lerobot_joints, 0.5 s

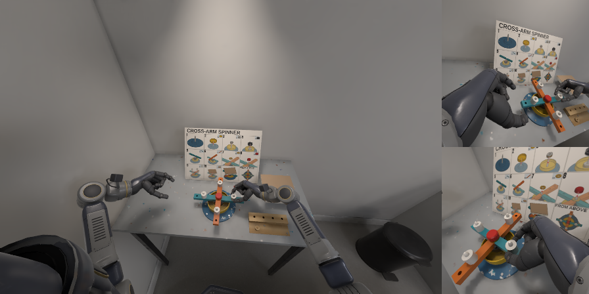R joints 37 28 -62 76 74 -54 -2, 492 11 86, -29 69 -67, 91 40 1, 14, tips 19 27 124, 17 66 125, 7 45 62, -10 43 56, -22 42 51. L joints 78 16 -36 100 71 -93 1, 424 282 193, 8 -80 -59, -100 -10 0, 41, tips 15 -8 125, 15 -85 126, 6 -43 74, -10 -41 66, -21 -39 60. Torso joints 660. Base. Camera 116 15 710, 75 12 -65, 16 -99 0
{"right_j1.pos": 37.5, "right_j2.pos": 28.3, "right_j3.pos": -62.2, "right_j4.pos": 76.4, "right_j5.pos": 74.1, "right_j6.pos": -54.3, "right_j7.pos": -1.9, "right_grip.pos": 14, "right_thumb_x.pos": 19.0, "right_thumb_y.pos": 26.8, "right_thumb_z.pos": 123.9, "right_index_x.pos": 16.7, "right_index_y.pos": 65.9, "right_index_z.pos": 125.5, "right_middle_x.pos": 6.8, "right_middle_y.pos": 45.1, "right_middle_z.pos": 62.3, "right_ring_x.pos": -10.3, "right_ring_y.pos": 42.6, "right_ring_z.pos": 55.6, "right_little_x.pos": -22.0, "right_little_y.pos": 41.8, "right_little_z.pos": 50.9, "left_j1.pos": 77.8, "left_j2.pos": 16.1, "left_j3.pos": -35.5, "left_j4.pos": 100.4, "left_j5.pos": 70.8, "left_j6.pos": -93.1, "left_j7.pos": 0.8, "left_grip.pos": 42, "left_thumb_x.pos": 15.1, "left_thumb_y.pos": -8.4, "left_thumb_z.pos": 124.7, "left_index_x.pos": 14.7, "left_index_y.pos": -85.2, "left_index_z.pos": 125.6, "left_middle_x.pos": 5.7, "left_middle_y.pos": -43.1, "left_middle_z.pos": 73.8, "left_ring_x.pos": -10.0, "left_ring_y.pos": -40.6, "left_ring_z.pos": 66.3, "left_little_x.pos": -21.1, "left_little_y.pos": -39.2, "left_little_z.pos": 59.7, "t1.pos": 660.0, "forward.pos": 0.0, "left.pos": 0.0, "turn_left.pos": 0.0}

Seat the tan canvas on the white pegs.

{"right_j1.pos": 39.3, "right_j2.pos": 29.3, "right_j3.pos": -62.3, "right_j4.pos": 80.9, "right_j5.pos": 70.2, "right_j6.pos": -56.8, "right_j7.pos": 4.9, "right_grip.pos": 17, "right_thumb_x.pos": 16.7, "right_thumb_y.pos": 24.8, "right_thumb_z.pos": 123.9, "right_index_x.pos": 15.9, "right_index_y.pos": 68.2, "right_index_z.pos": 125.5, "right_middle_x.pos": 6.3, "right_middle_y.pos": 43.7, "right_middle_z.pos": 71.6, "right_ring_x.pos": -10.2, "right_ring_y.pos": 40.8, "right_ring_z.pos": 62.7, "right_little_x.pos": -21.1, "right_little_y.pos": 39.7, "right_little_z.pos": 56.8, "left_j1.pos": 77.8, "left_j2.pos": 16.0, "left_j3.pos": -35.5, "left_j4.pos": 100.3, "left_j5.pos": 70.8, "left_j6.pos": -93.1, "left_j7.pos": 0.7, "left_grip.pos": 42, "left_thumb_x.pos": 15.0, "left_thumb_y.pos": -8.5, "left_thumb_z.pos": 124.7, "left_index_x.pos": 14.7, "left_index_y.pos": -85.4, "left_index_z.pos": 125.6, "left_middle_x.pos": 5.7, "left_middle_y.pos": -43.1, "left_middle_z.pos": 73.8, "left_ring_x.pos": -10.1, "left_ring_y.pos": -40.3, "left_ring_z.pos": 65.9, "left_little_x.pos": -20.8, "left_little_y.pos": -39.2, "left_little_z.pos": 59.8, "t1.pos": 660.1, "forward.pos": 0.0, "left.pos": 0.0, "turn_left.pos": 0.0}
